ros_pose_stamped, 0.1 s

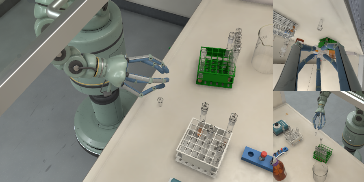R 439 -188 126, 71 55 -44, -25 78 58, 35, tips 0 -24 191, 23 -7 192, 14 19 191, -14 19 192, -22 -7 191. Camera 728 -779 894, -35 52 -78, 88 48 -7
pose: {position: {x: 0.4389, y: -0.1881, z: 0.1262}, orientation: {x: 0.016, y: 0.847, z: 0.332, w: 0.414}}
gripper: {position: 0.0349}
thumb: {thumb_x: 0.0000, thumb_y: -0.0241, thumb_z: 0.1913}
index: {index_x: 0.0230, index_y: -0.0075, index_z: 0.1915}
middle: {middle_x: 0.0137, middle_y: 0.0189, middle_z: 0.1915}
ring: {ring_x: -0.0138, ring_y: 0.0190, ring_z: 0.1916}
little: {little_x: -0.0222, little_y: -0.0072, little_z: 0.1912}

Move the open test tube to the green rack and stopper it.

pose: {position: {x: 0.4355, y: -0.1948, z: 0.1206}, orientation: {x: 0.048, y: 0.852, z: 0.333, w: 0.401}}
gripper: {position: 0.0355}
thumb: {thumb_x: 0.0000, thumb_y: -0.0240, thumb_z: 0.1913}
index: {index_x: 0.0233, index_y: -0.0079, index_z: 0.1916}
middle: {middle_x: 0.0144, middle_y: 0.0188, middle_z: 0.1916}
ring: {ring_x: -0.0138, ring_y: 0.0194, ring_z: 0.1917}
little: {little_x: -0.0224, little_y: -0.0076, little_z: 0.1913}
